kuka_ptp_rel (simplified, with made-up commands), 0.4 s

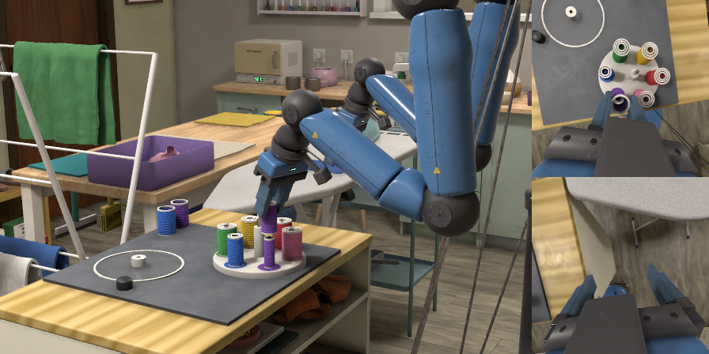R joints 17 2 123 6 -105 -14, 474 -312 143, 35 -1 -94, -1 -100 0, 94. L joints -3 -15 138 7 -99 -14, 399 175 147, 40 -14 -91, -33 -94 0, 31. Torso joints 782. Base. Camera -383 1543 604, 48 -84 -24, -87 -50 -1

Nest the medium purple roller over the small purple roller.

R: PTP_REL {A1 0.00, A2 0.04, A3 -0.08, A4 0.00, A5 0.03, A6 0.00}
L: PTP_REL {A1 -0.04, A2 -1.03, A3 -1.98, A4 -0.07, A5 2.98, A6 -0.34}
L: GRIP(27.9)
